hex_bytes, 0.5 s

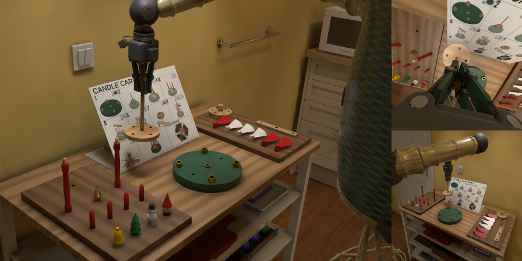R -139 451 1303, -1 100 0, 64 1 77, 5. Base. Camera 752, 2 41 91, 100 -6 0

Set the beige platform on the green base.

397C1E881800800800FEE800800800
